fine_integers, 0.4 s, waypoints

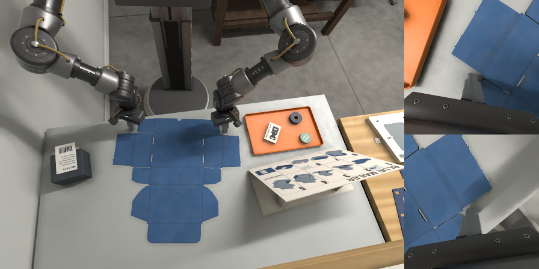R 494 -164 18, 26 -14 -96, -35 -93 4, 0. L 505 254 17, 26 12 -96, 30 -95 -4, 0. Base. Camera 862 101 910, -35 5 -94, 2 100 4
49356,-16375,1750,29745,-5367,4250,0,50462,25366,1681,-29945,-4560,-4314,0,0,0,0

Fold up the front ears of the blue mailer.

49406,-14375,1150,29755,-5357,4262,45,50413,23366,1281,-29935,-4571,-4326,3,5,0,1
